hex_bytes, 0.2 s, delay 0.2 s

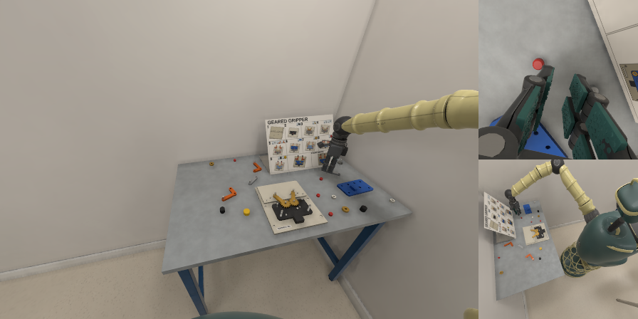R 467 511 669, -1 100 -1, 54 1 84, 23. Base. Camera 577, 0 57 82, 100 0 0

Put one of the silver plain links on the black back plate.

7A18AC82A7FB7FB7D8CBD800800800
